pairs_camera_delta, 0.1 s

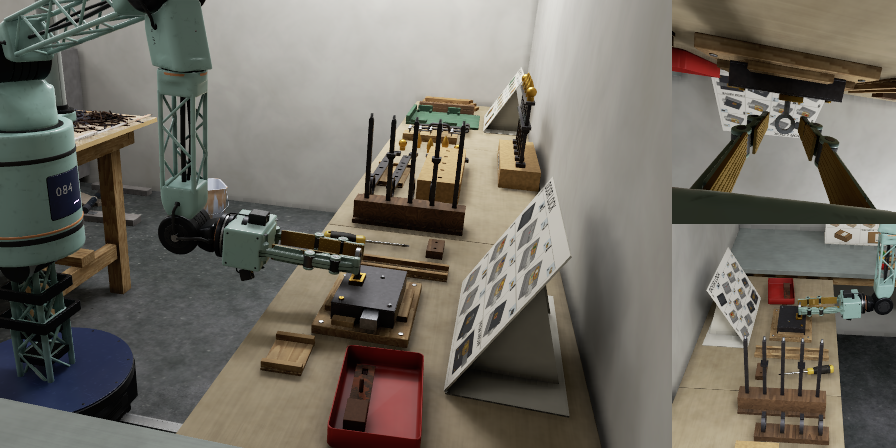R 26 65 1222, 98 17 -11, 16 -34 93, 58. Base. Camera 1362, 4 -93 -35

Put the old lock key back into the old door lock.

position x=-2 y=+0 z=+1 | base forward=+0 left=+0 turn_left=+0.0
